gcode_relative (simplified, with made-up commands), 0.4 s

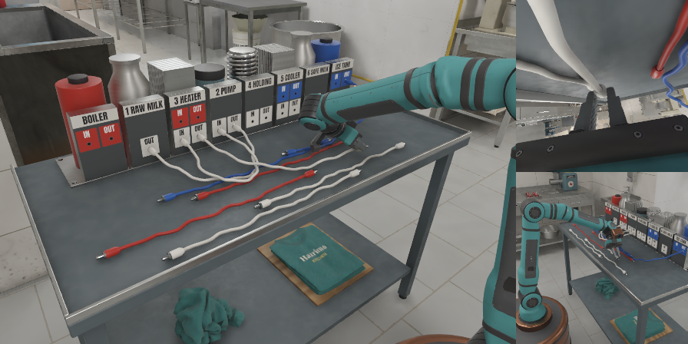R 664 80 40, 17 -77 -61, 97 22 -1, 16. Camera -299 642 568, 84 -21 -51, -23 -97 2

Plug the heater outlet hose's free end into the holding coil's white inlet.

G91 G1 X24.2 Y62.3 Z28.3 A-0.2 B-0.2 C20.5 S0.3
